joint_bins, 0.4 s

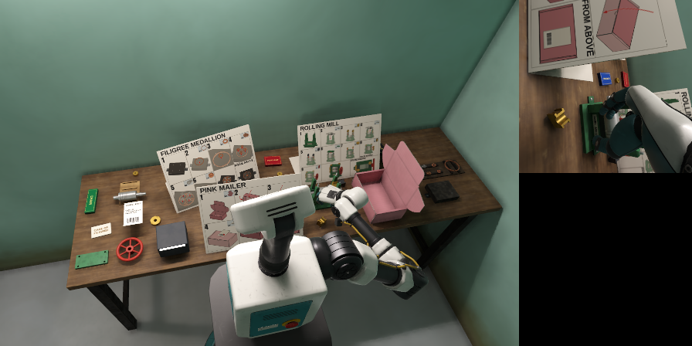R joints -16 51 119 45 -52 -30, 406 -378 126, 25 -29 -92, 70 72 -3, 36, tips 15 21 124, 23 73 126, 7 73 125, -10 40 66, -21 40 59. Torso joints 432. Base. Camera -317 117 1319, 61 -16 -77, -21 -98 3

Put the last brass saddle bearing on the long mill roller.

123 77 129 59 119 159 97 128 128 128 128 128 128 128 128 128 128 128 128 128 128 128 128 128 128 128
